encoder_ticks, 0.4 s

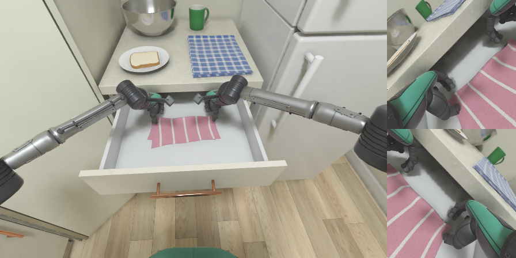R joints 75 28 -89 75 -132 47 -135, 625 -73 -9, 0 0 -100, 96 27 0, 40, tips 15 19 124, 23 74 125, 6 74 125, -10 40 66, -21 39 60. L joints 56 35 -62 83 34 -57 40, 613 142 -10, 1 1 -100, -99 14 -1, 40, tips 15 -19 124, 23 -74 125, 6 -74 125, -10 -40 66, -21 -39 59. Torso joints 251. Base. Head 0 44. Camera 132 0 498, 63 0 -77, 0 -100 0
2904,2368,1039,2898,541,2588,517,40,15,19,124,23,74,125,6,74,125,-10,40,66,-21,39,60,2686,2443,1339,2995,2439,1396,2503,40,15,-19,124,23,-74,125,6,-74,125,-10,-40,66,-21,-39,59,251,0,0,2048,2048,2548

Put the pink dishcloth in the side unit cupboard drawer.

2941,2404,1051,2960,571,2638,509,40,15,20,124,23,74,125,6,74,125,-10,40,66,-21,39,60,2705,2477,1365,3054,2477,1350,2487,40,15,-19,124,23,-74,125,6,-74,125,-10,-41,66,-21,-39,59,251,0,0,2048,2048,2550
